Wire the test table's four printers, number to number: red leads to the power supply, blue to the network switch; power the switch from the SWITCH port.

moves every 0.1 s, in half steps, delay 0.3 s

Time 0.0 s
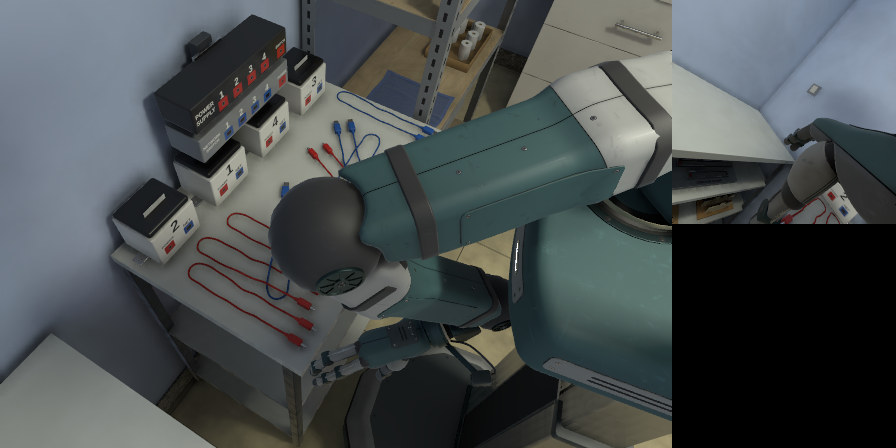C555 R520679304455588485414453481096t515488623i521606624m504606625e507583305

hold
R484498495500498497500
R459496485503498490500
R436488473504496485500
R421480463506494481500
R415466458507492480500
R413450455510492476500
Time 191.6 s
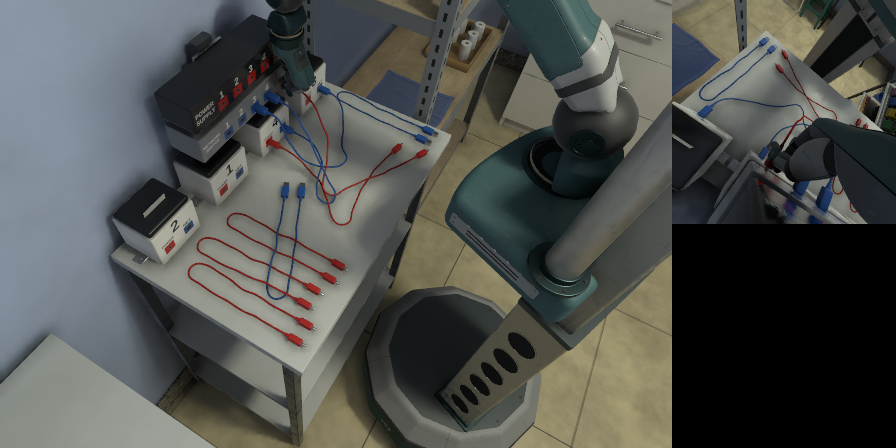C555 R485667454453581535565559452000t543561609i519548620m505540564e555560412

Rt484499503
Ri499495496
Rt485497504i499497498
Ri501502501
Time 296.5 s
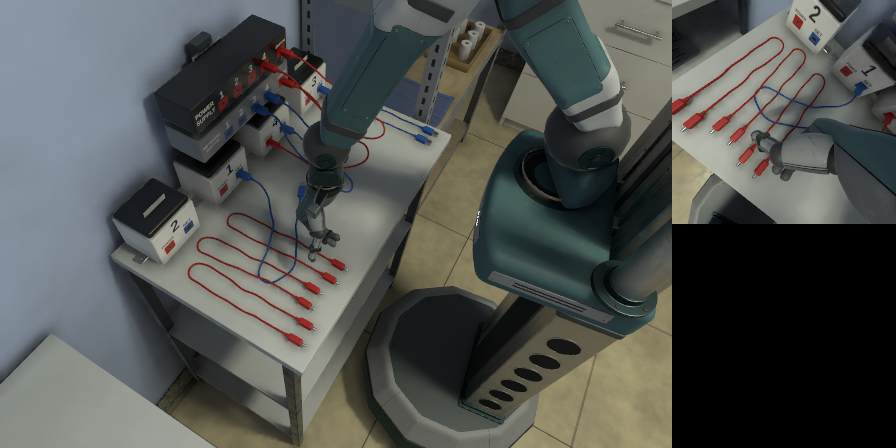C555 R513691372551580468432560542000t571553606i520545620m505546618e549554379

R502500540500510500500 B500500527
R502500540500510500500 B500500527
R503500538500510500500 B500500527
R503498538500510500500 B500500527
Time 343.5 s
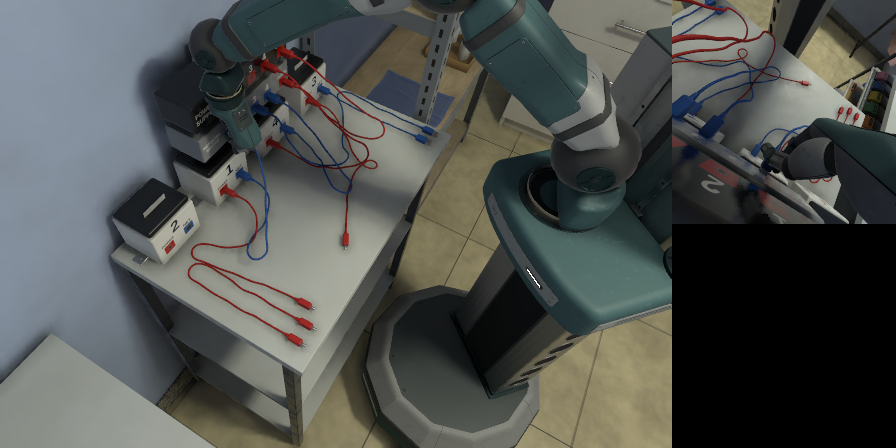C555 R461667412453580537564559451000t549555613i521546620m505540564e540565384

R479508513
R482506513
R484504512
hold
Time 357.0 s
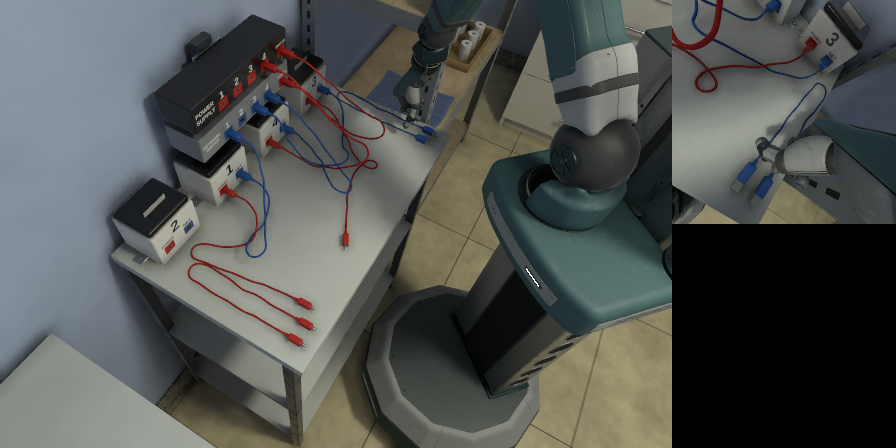C555 R565697467545586477431550553000t559554610i521545620m506529578e581561425

R525522484496498498500m500502497
R532530479m500502497
R525532484497500500500m500502497
R513528491m500502497
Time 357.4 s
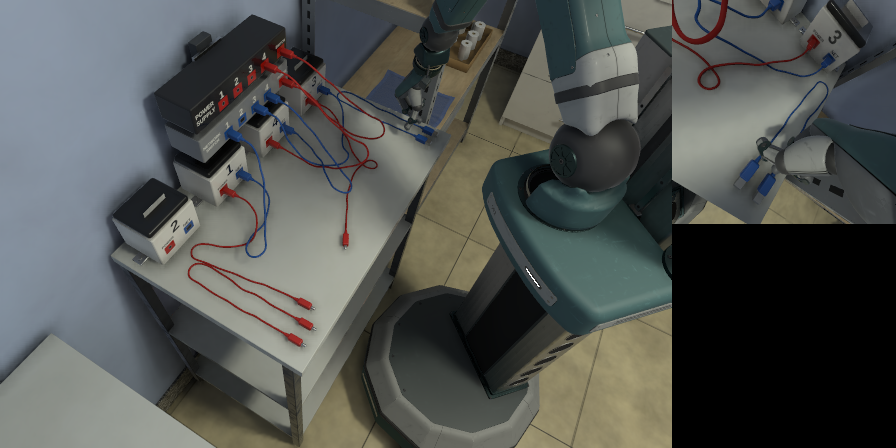C555 R567698466545586477431550552000t559554610i521545620m506532573e581561426

R503518498m500503497
R500510500500500500500m500503497
Rm500503497
Rm500503497
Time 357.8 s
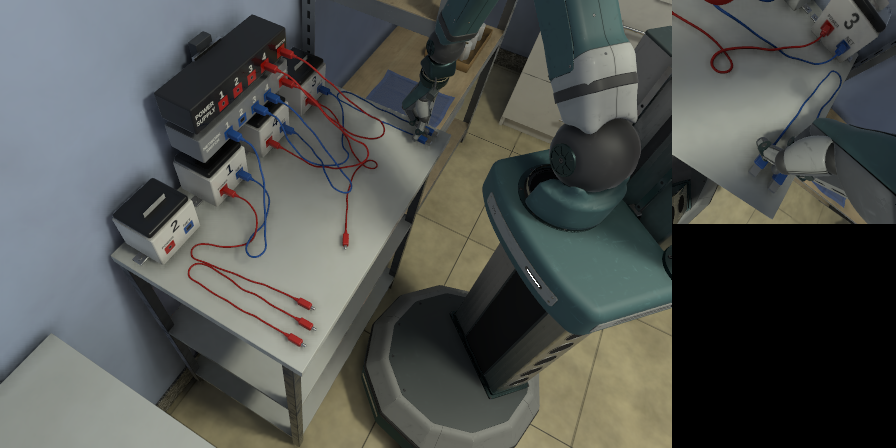C555 R571703463546585476432552551000t559555610i521545620m506535569e582564429

hold
hold
Rt483507501
hold
Rt484506501
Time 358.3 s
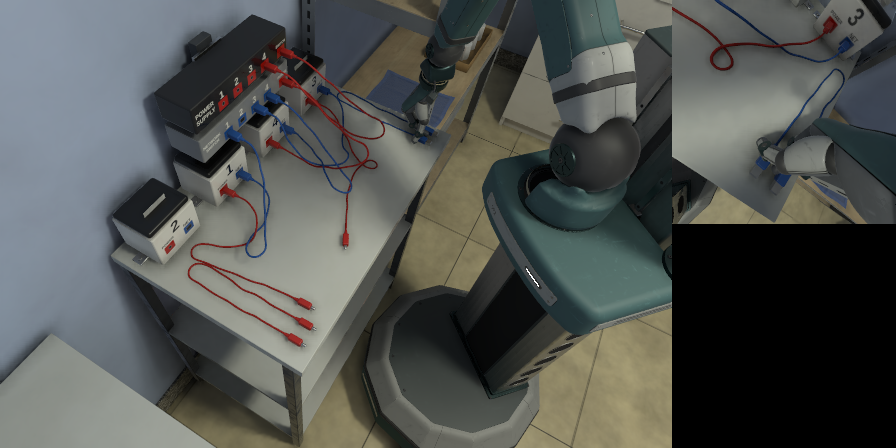C555 R572705463546585476432552551000t559555610i521545620m506540564e582565430

Rt484506500i499499499
hold
Rt485506501i500498499
Rt486505501
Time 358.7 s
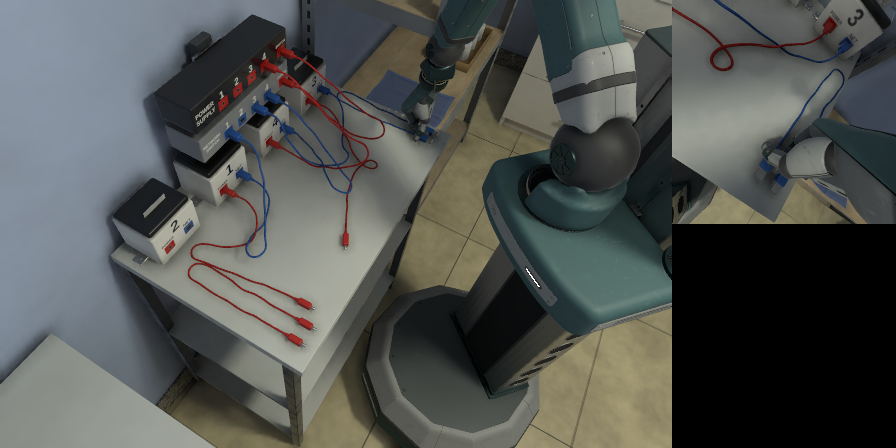C555 R572705463546585476432552551000t549557612i521546620m506540564e582565429

Rt488502502i501497499
Rt490499503
hold
hold
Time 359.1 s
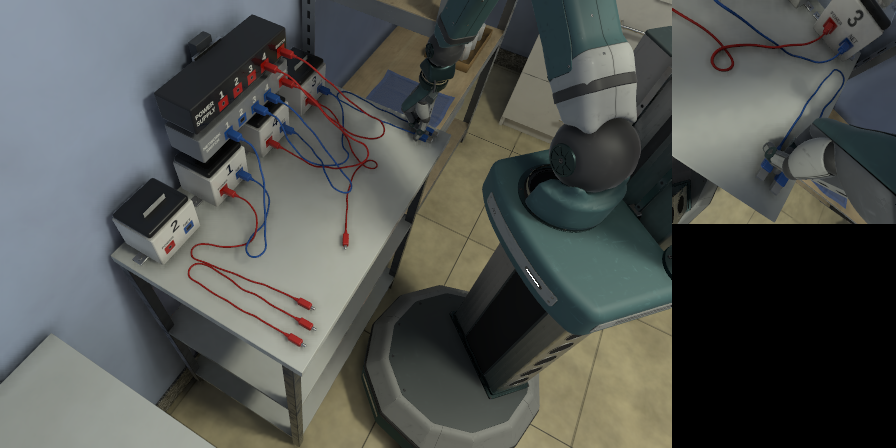C555 R571705463546585476432552551000t547557612i520546620m506540564e581565429

R502492496
R500476493500496500500
R492450486500488500500
R487432479499480498500
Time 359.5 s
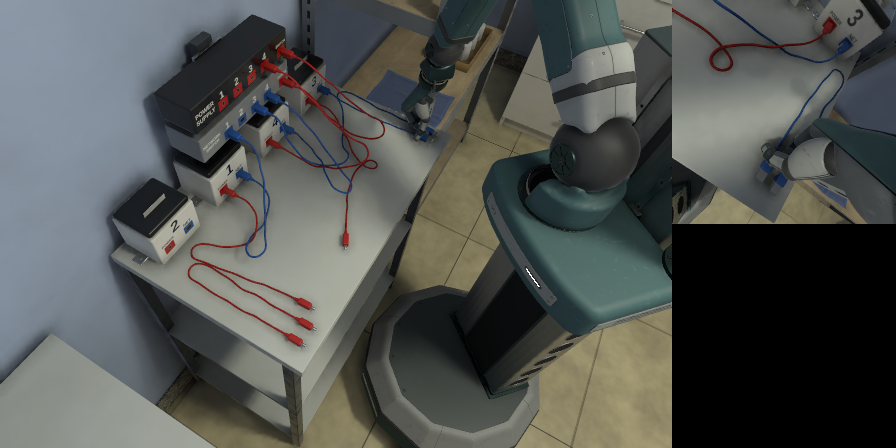C555 R571705463546585476432552551000t548555613i520545619m506540564e582565429

R490440480499482498500
R495462486499488498500
R499484496
hold
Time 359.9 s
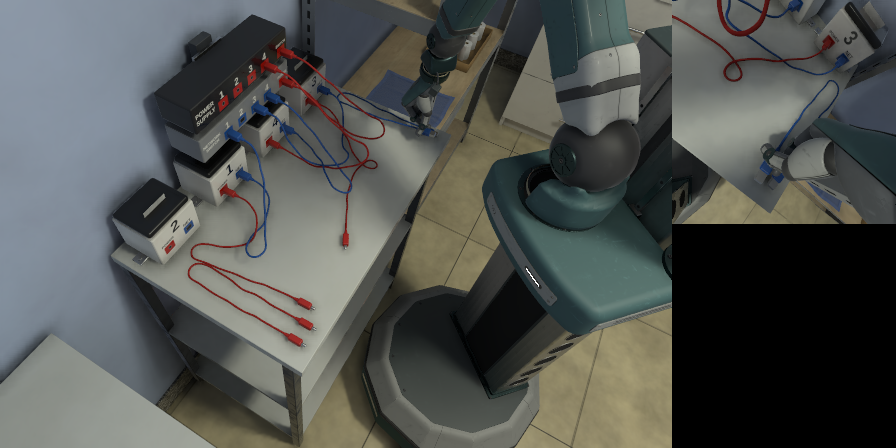C555 R570696460549585479428552546000t548554613i520542618m506540564e582558423

R498500501500500500500
hold
hold
hold
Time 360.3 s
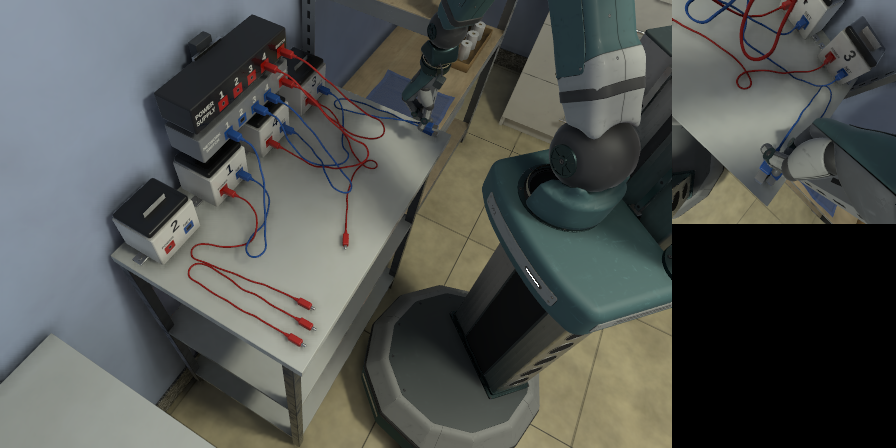C555 R570691459550584482426553542000t548554613i520542618m506540564e583555419

R495488496499486498500
R491472491500468497500
R483448483501442494500
R477428475500420493500
R472420468499404491500
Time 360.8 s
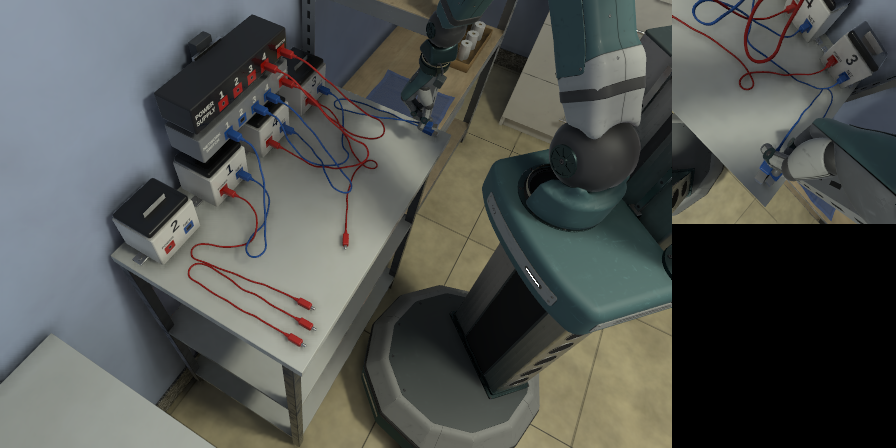C555 R569690459552584485424554537000t548554613i520542618m506540564e583555419

R471426464497400490500
R472442458497398490500
R473456453499400491500
R473466450497400492500
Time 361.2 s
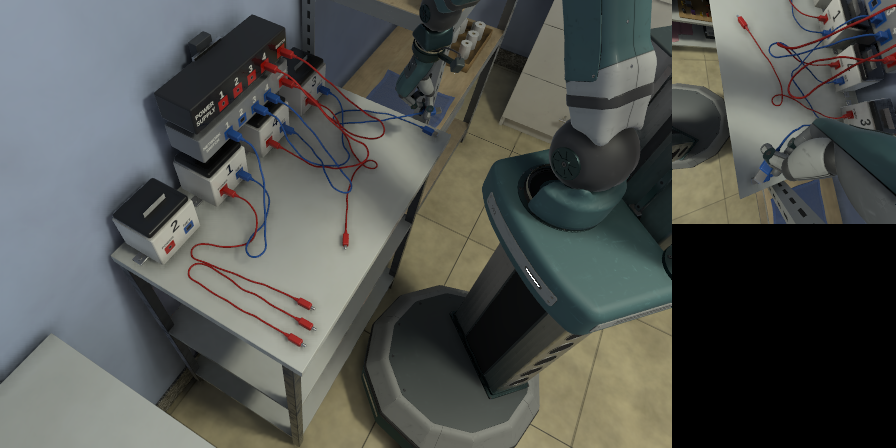C555 R565677455556582513418557497000t548554613i520542618m506540564e583547407

R476470446497402492500
R477474445498402494500
R476478440499404496500
R473486428496406495500
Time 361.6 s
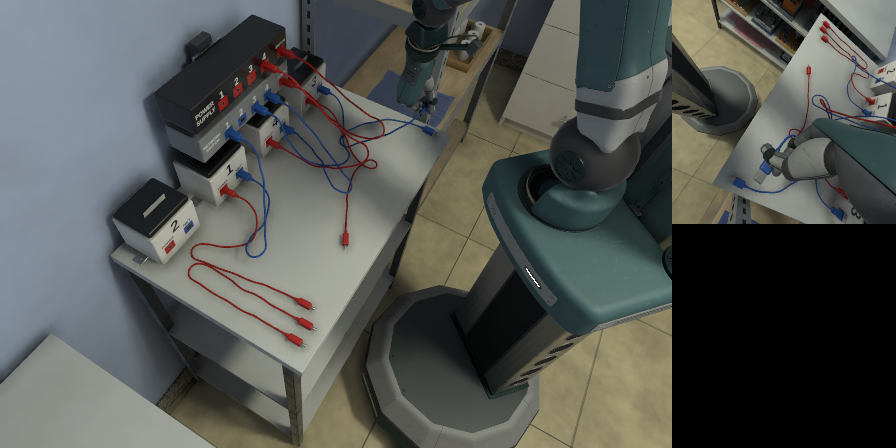C555 R558666446534579551449561439000t548554613i520542618m506540564e585540394

R466496416496408495500
R463506408498408497500
R460508405498410497500
R458508405498418497500
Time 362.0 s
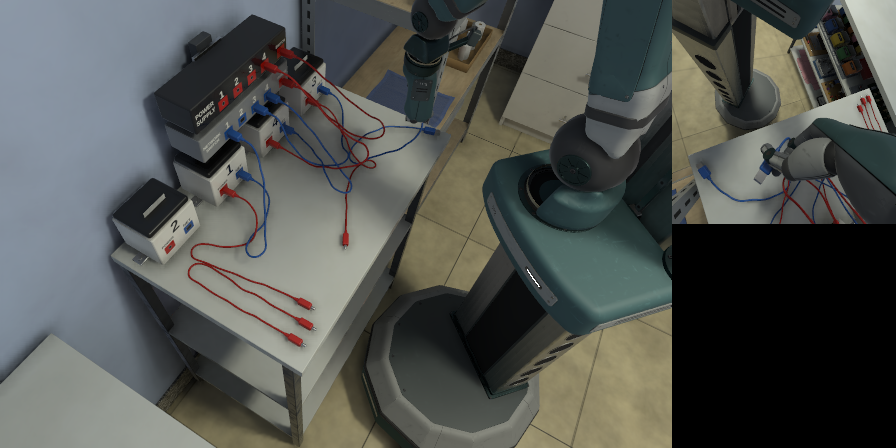C555 R553663435502579562494562421000t548554613i520542618m506540564e589537383

R451506409499426498500
R446504413499438498500
R442502416500448500500
R434498427500456500500
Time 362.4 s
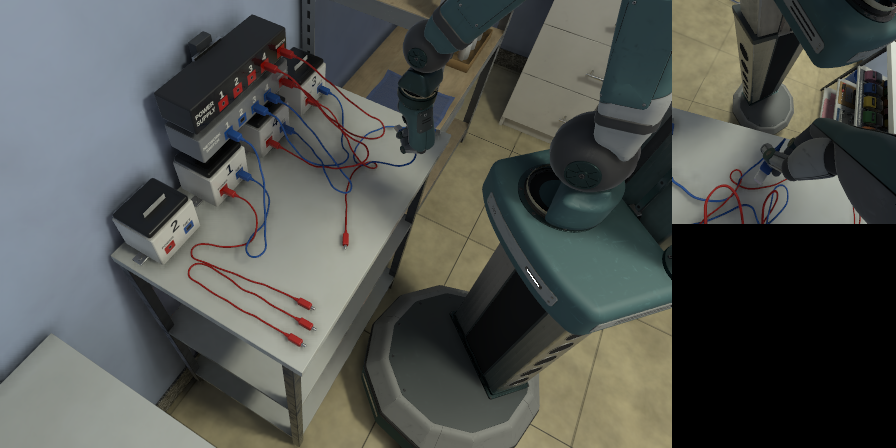C555 R542664412464580548548560436000t548554613i520542618m506540564e591535376

R429496443500464500500
R414490471500478500500
R404486498500490500500
R400486519
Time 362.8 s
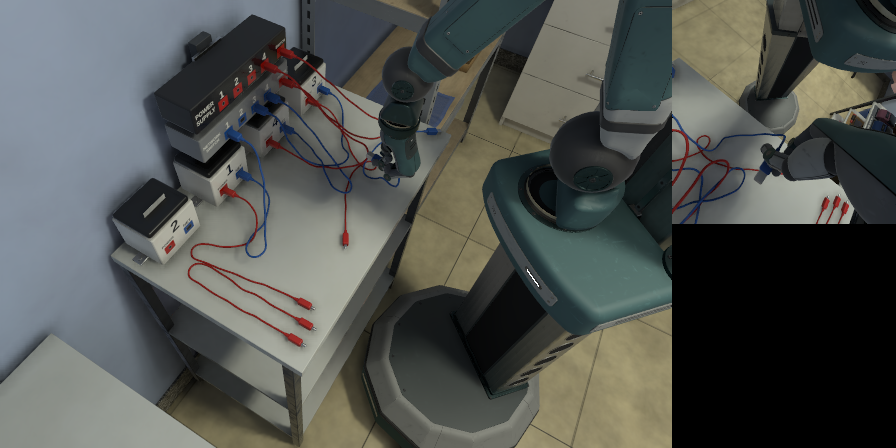C555 R530664395450580532568560457000t548554613i520542618m506540564e588535372

R399490531
R404498545501506502500
R410504556501508502500
R416508561501510502500
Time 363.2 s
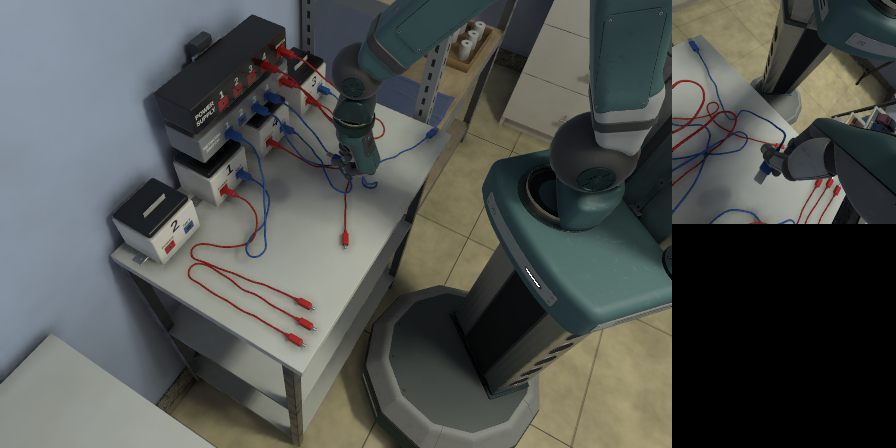C555 R511662394448581528571559462000t548554613i520542618m506540564e577538373

R422510562501508502500
R427514556501508502500
R435516550500506500500
R442516542500506500500
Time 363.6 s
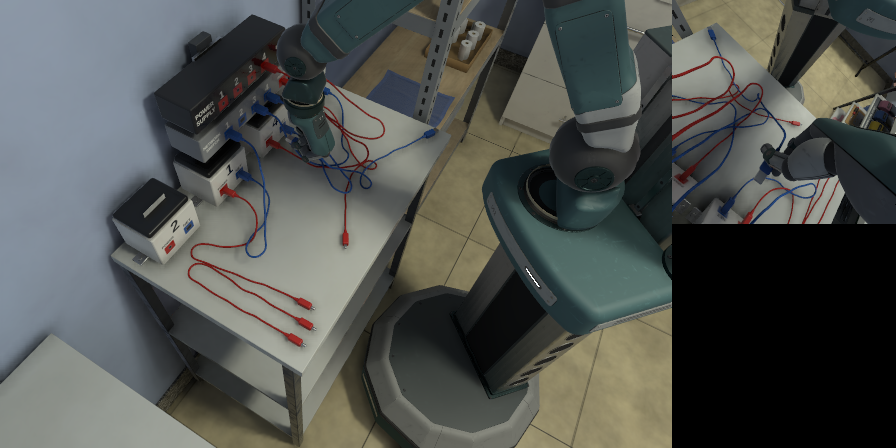C555 R492662405450581531569559458000t548554613i520542618m506540564e563545379

R450514537501504502500
R458510528
R468506521501502502500
R481502511
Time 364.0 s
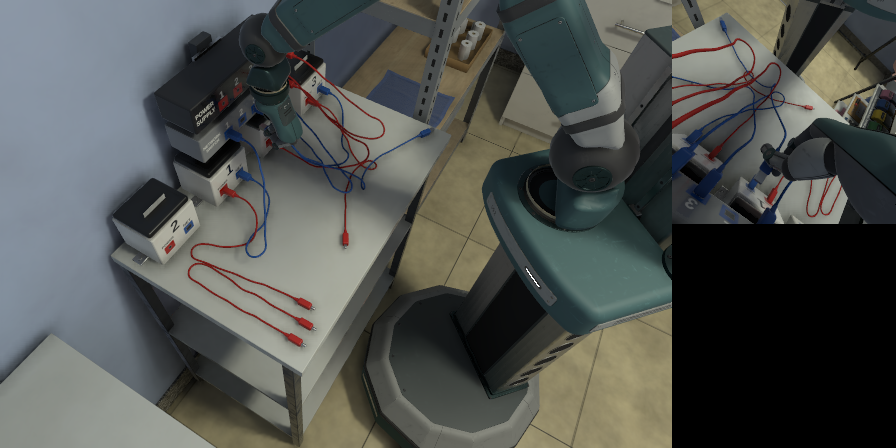C555 R480665414451581533568559456000t548554613i520542618m506540564e552554384

R492500506
R498500501
hold
hold
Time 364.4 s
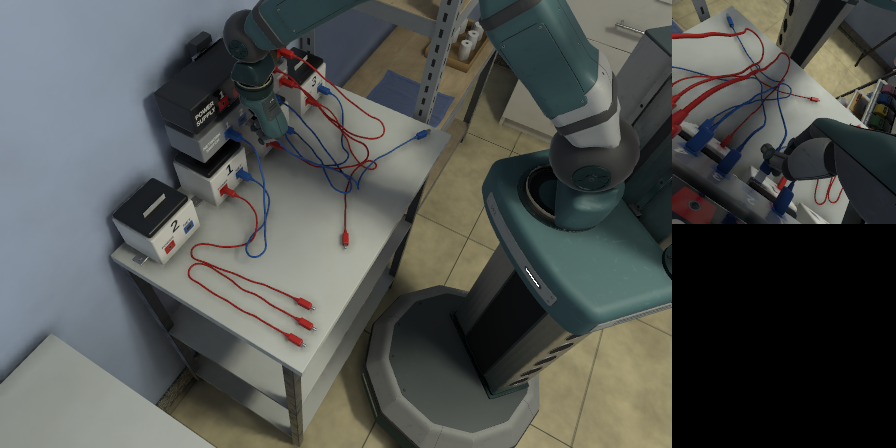C555 R473667419451581534567559455000t548554613i520542618m506540564e547559387

hold
hold
hold
Rt493507498i500503502
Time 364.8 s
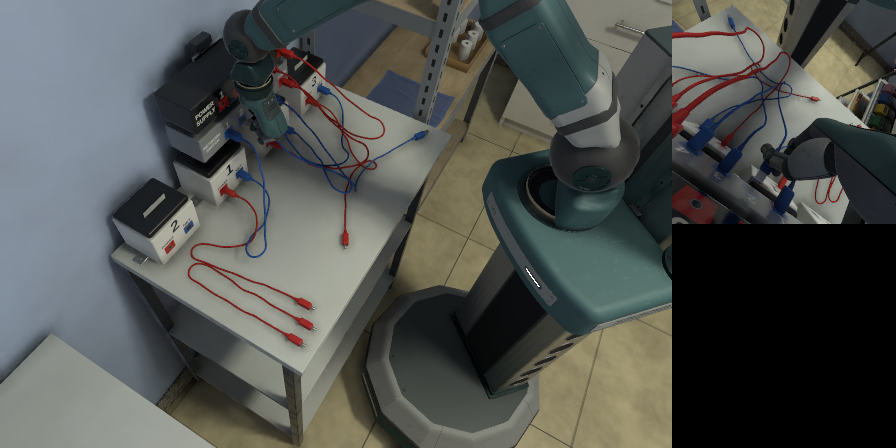C555 R472667419451580534566559455000t548554613i520542618m506540564e547559387

Rt494506499i500504503
Ri500505503
Rt495503500i501504503
Rt495503500i501505503
Rt494503499i500503501
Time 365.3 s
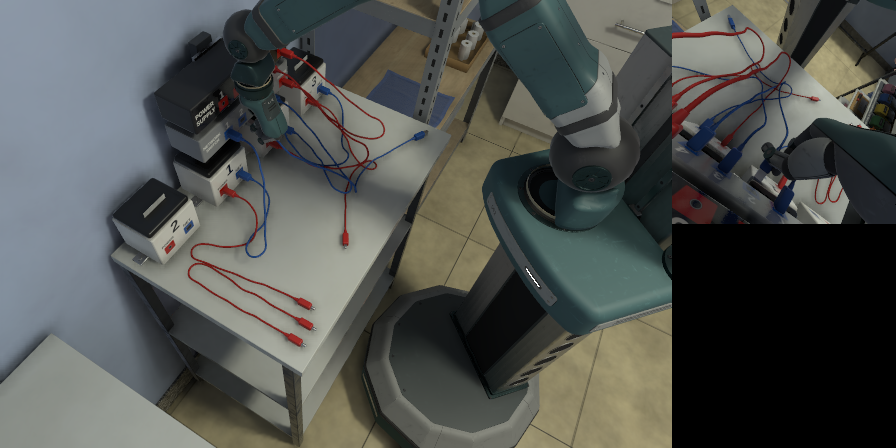C555 R472667419451580534566560455000t546558612i520544620m506540564e547559387

Rt495502499i500501500
Rt496502499
Rt498502499
Rt498502498
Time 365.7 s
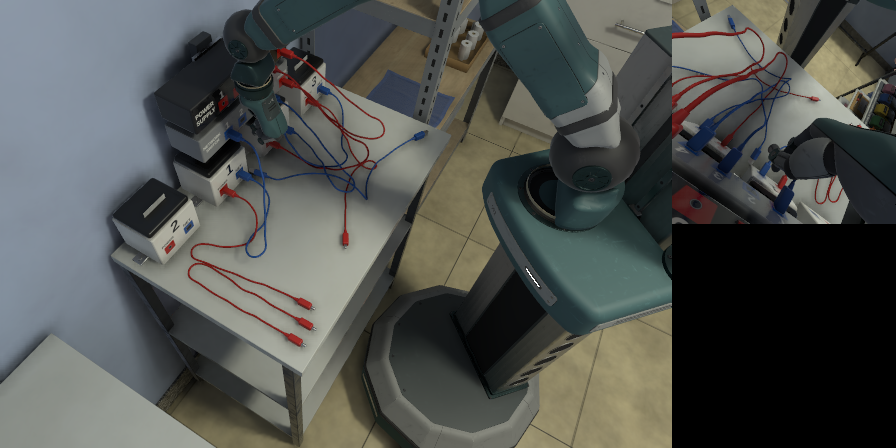C555 R472667419451580534566560455000t538562613i521550623m506540564e547559387

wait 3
R505498496t497502500
R512494493
R527486486500498500500
R541476478501498502500t498501499
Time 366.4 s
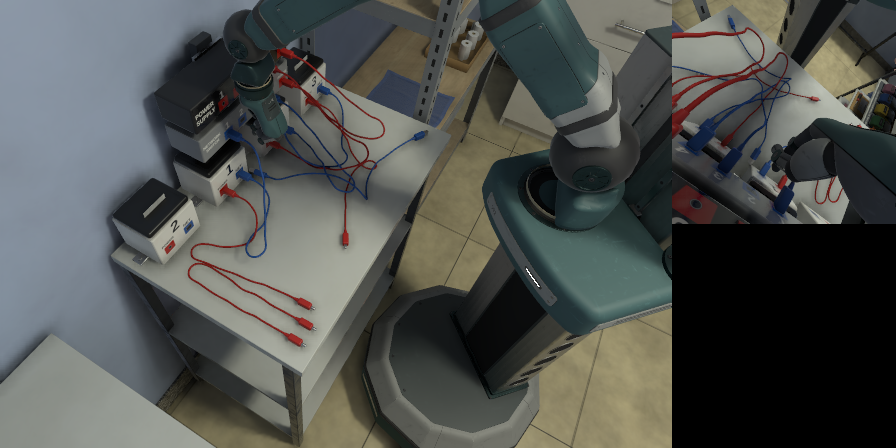C555 R472667419451580534566560455000t536563611i521550623m506540564e547559387

R556466469501498504500
R572458463503498508500
R585452460504498509500
R593450462503502510500
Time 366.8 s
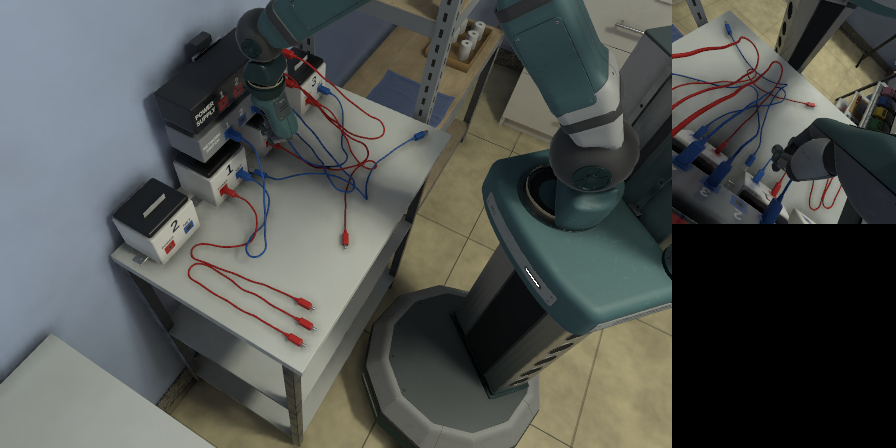C555 R479663416450580534566560456000t535563611i521550623m506540564e551554385

R602456470503510510500
R609464483501520509500
R615472495500532507500
R619480507499542506500
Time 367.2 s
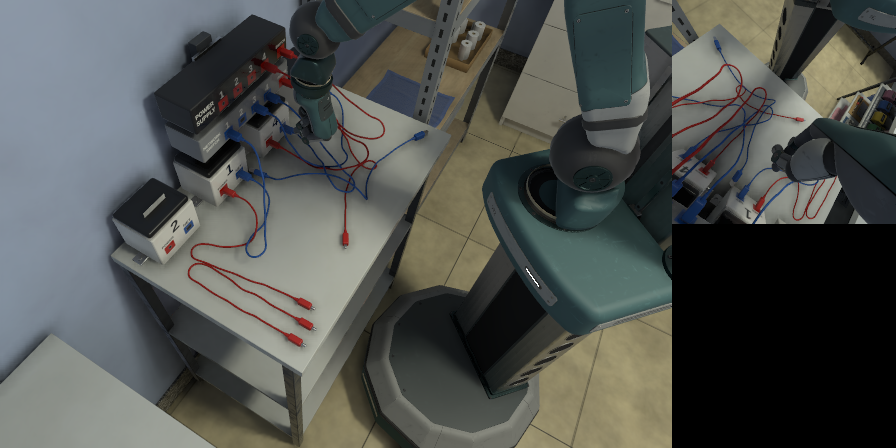C555 R497653408444575536561566457000t535563611i521550623m506540564e569542378

R612494525498552504500
R603506546496562501500
R589524571494572499500
R580538590492580499500
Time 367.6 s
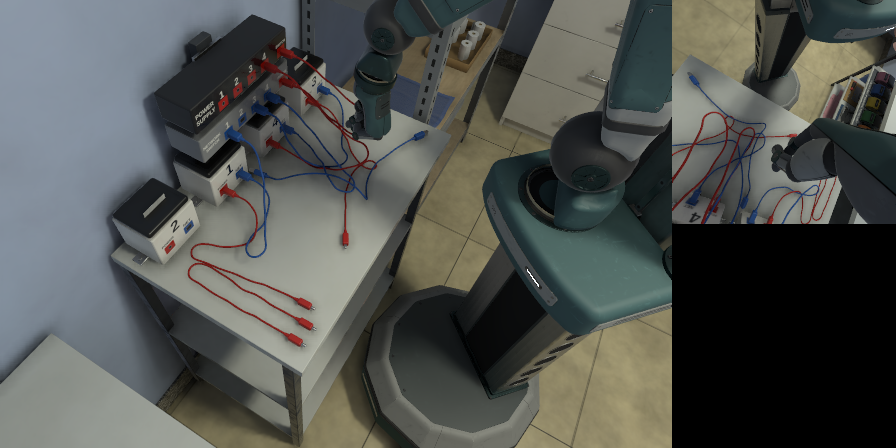C555 R521648408450571549545570444000t535563611i521550623m506540564e592535372

R570550600490586497500
R560560602490586497500
R547572599492582499500
R538582593492576499500
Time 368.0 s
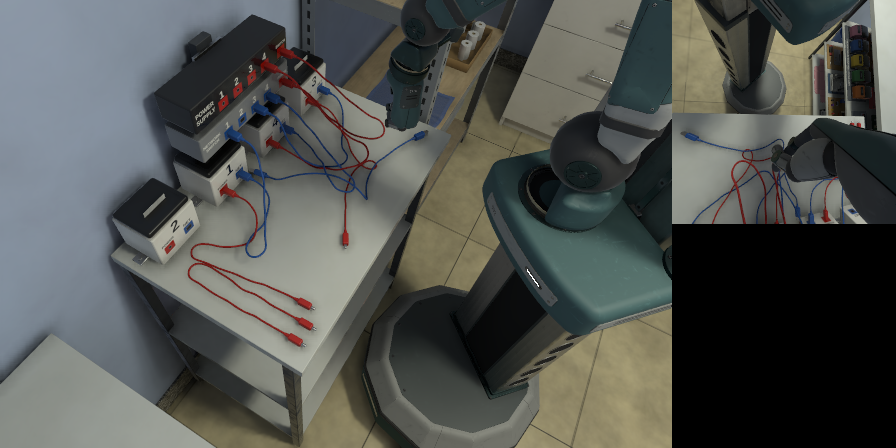C555 R540654423480574564511567427000t535563611i521550623m506540564e597534372

R532588588492574499500
R528594586492572496500
R526594583493570498500
R527592577493564498500
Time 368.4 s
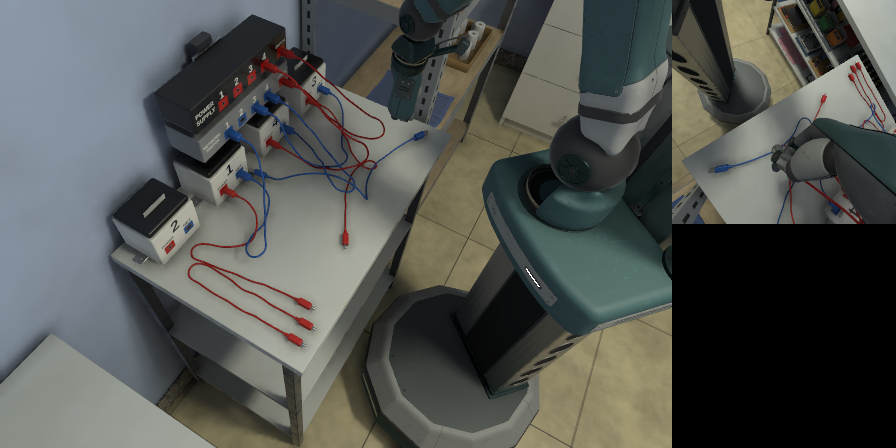C555 R550669443517578560470563428000t535563611i521550623m506540564e584539389

R521582559496550498500
R515572541497534500500
R508554521500518500500
R503538508
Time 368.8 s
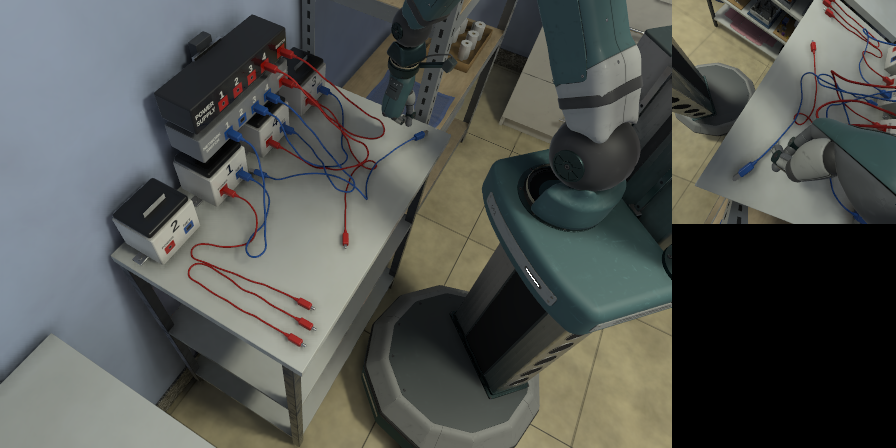C555 R556688458544580541441560446000t535563611i521550623m506540564e574553412

R500520503
R498510501500500500500
hold
hold
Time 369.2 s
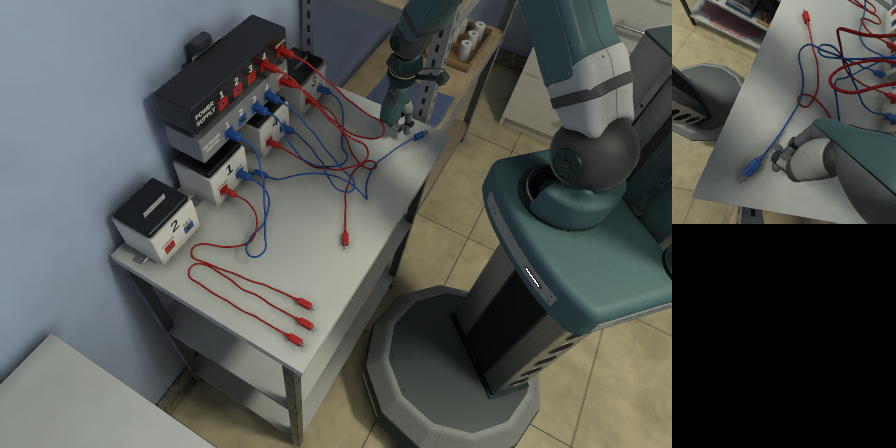C555 R558698461549580535435560453000t535563611i521550623m506540564e572562421

hold
Rt499490507i500495497
Rt503489507
Rt503491505
Rt504496502
Rt504498500
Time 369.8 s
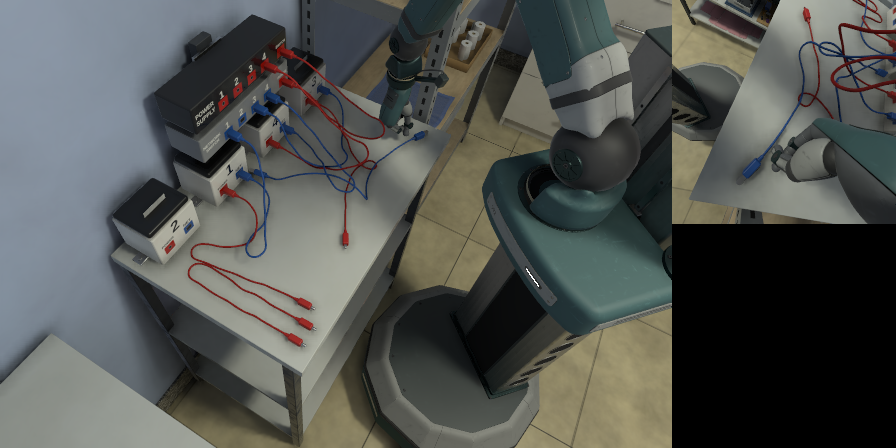C555 R558698462549580535435560453000t535561612i521548622m506540564e571563422

Rt505499499
Rt506500499
Rt507500498
Rt507500498
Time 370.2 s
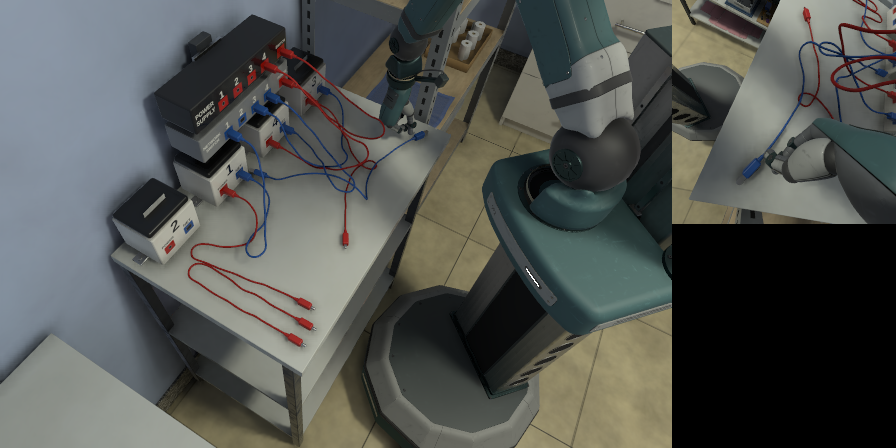C555 R558698462549580535435560453000t540553617i521545620m506540564e571563422

Rt507501498
Rt507501498
Rt506501497
Rt505501497
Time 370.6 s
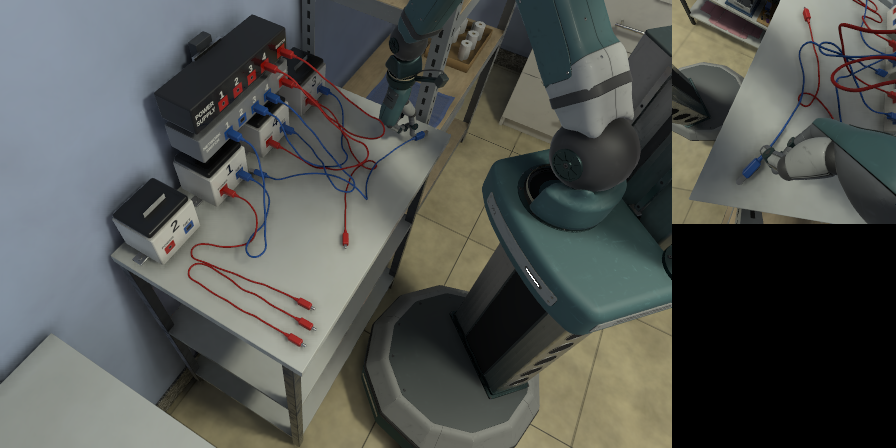C555 R558698462549580535435560453000t547553615i521545620m506540564e571563422

Rt504500498
Rt503500499
hold
hold
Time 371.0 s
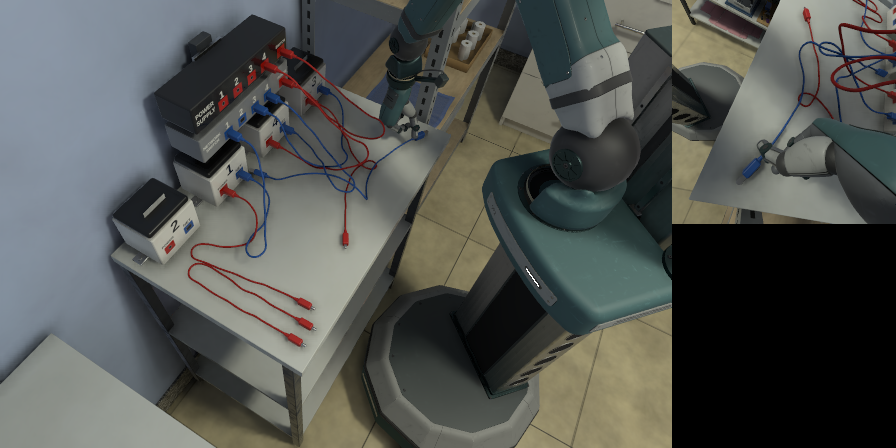C555 R558698462549580535435560453000t556554612i521545620m506540564e571563422

Rt499500500
Rt500500499
hold
Rt501500500
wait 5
R509504506500504500500
R521510512500508500500
R533516521500512500500
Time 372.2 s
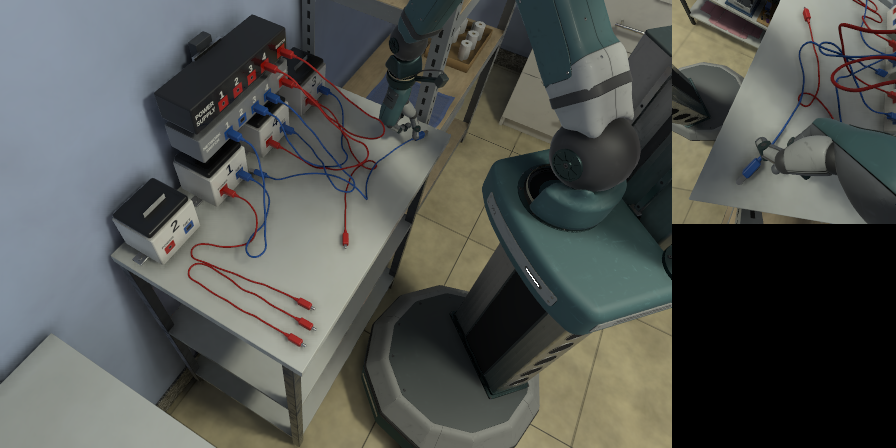C555 R558698462549580535435560453000t560554610i521545620m506540564e571563422

R536520523500514500500
R527524517500512500500
R514524509
R505518504
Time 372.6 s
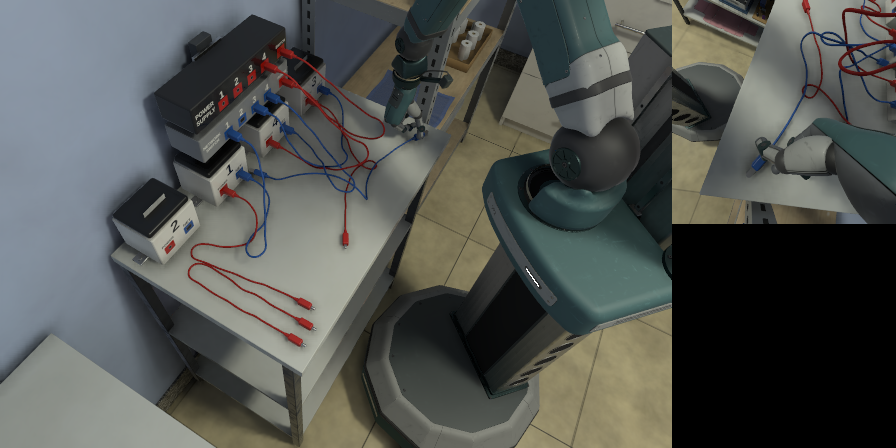C555 R562701465551580532432560457000t560554611i521545620m506540564e573564425

R501510502
R498504504
R495500506
R494496509500502500500
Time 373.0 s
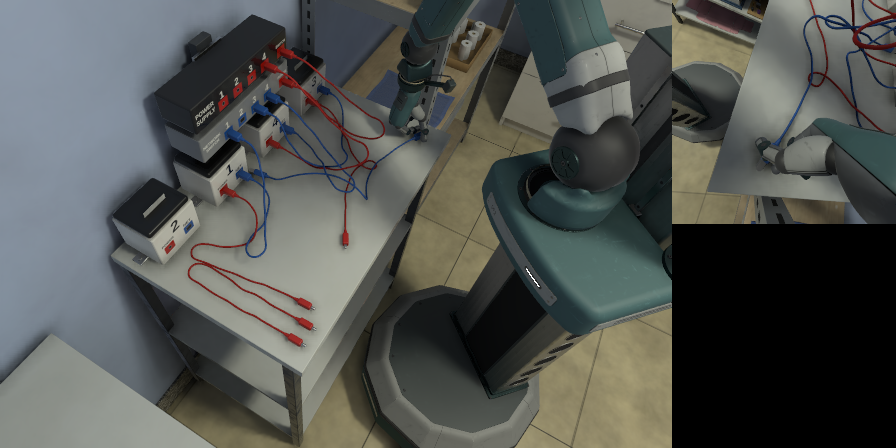C555 R565705466552580530431560460000t560554611i521545620m506540564e574568428

R494494509
R495492511
R493492510
R493492510
